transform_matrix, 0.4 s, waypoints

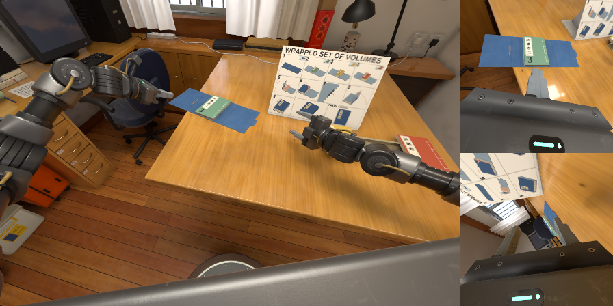R 597 -336 103, 92 29 -28, -34 19 -92, 69. L 740 151 175, 51 -65 -56, -78 -62 0, 0. Base. Camera 125 -10 543, 62 -8 -78, -13 -99 0
right matrix: 0.211 -0.343 0.915 0.597 -0.938 0.191 0.288 -0.336 -0.274 -0.920 -0.281 0.103; gripper: 0.069
left matrix: 0.348 -0.784 0.514 0.740 -0.438 -0.621 -0.650 0.151 0.829 0.002 -0.560 0.175; gripper: 0.000
base: 0.000 0.000 0.000

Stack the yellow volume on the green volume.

right matrix: 0.292 -0.266 0.919 0.529 -0.933 0.132 0.334 -0.414 -0.210 -0.955 -0.209 0.103; gripper: 0.073
left matrix: 0.349 -0.784 0.514 0.740 -0.438 -0.621 -0.650 0.151 0.828 0.001 -0.560 0.175
